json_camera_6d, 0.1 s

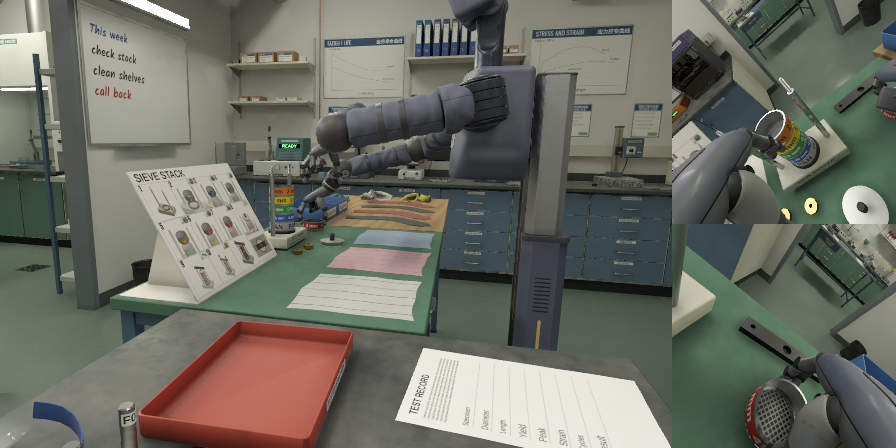R -84 -10 1717, -1 98 18, -97 -5 25, 70, tips 15 5 125, 24 89 126, 6 90 125, -10 43 56, -22 42 51. L -40 -139 1428, -2 98 18, 97 6 -25, 96, tips 15 9 124, 23 -103 125, 6 -103 125, -10 -40 66, -22 -39 59. Base. Camera 1150, 1 -98 -18
{"right": {"position": [-0.084, -0.010, 1.717], "rotation": [-0.260, 0.169, -0.951, -0.966, -0.052, 0.255], "gripper": 0.070, "thumb": [0.015, 0.005, 0.125], "index": [0.024, 0.089, 0.126], "middle": [0.006, 0.090, 0.125], "ring": [-0.010, 0.043, 0.056], "little": [-0.022, 0.042, 0.051]}, "left": {"position": [-0.040, -0.139, 1.428], "rotation": [0.254, -0.170, 0.952, 0.967, 0.061, -0.247], "gripper": 0.096, "thumb": [0.015, 0.009, 0.124], "index": [0.023, -0.103, 0.125], "middle": [0.006, -0.103, 0.125], "ring": [-0.010, -0.040, 0.066], "little": [-0.022, -0.039, 0.059]}, "base": [0.000, 0.000, 0.000]}

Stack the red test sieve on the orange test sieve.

{"right": {"position": [-0.084, -0.013, 1.717], "rotation": [-0.260, 0.169, -0.951, -0.966, -0.052, 0.255], "gripper": 0.056, "thumb": [0.016, 0.033, 0.123], "index": [0.023, 0.075, 0.126], "middle": [0.006, 0.076, 0.124], "ring": [-0.010, 0.043, 0.055], "little": [-0.021, 0.041, 0.052]}, "left": {"position": [-0.027, -0.105, 1.445], "rotation": [0.256, -0.170, 0.952, 0.967, 0.056, -0.250], "gripper": 0.096, "thumb": [0.015, 0.010, 0.124], "index": [0.024, -0.104, 0.125], "middle": [0.006, -0.103, 0.125], "ring": [-0.010, -0.040, 0.065], "little": [-0.021, -0.039, 0.058]}, "base": [0.000, 0.000, 0.000]}
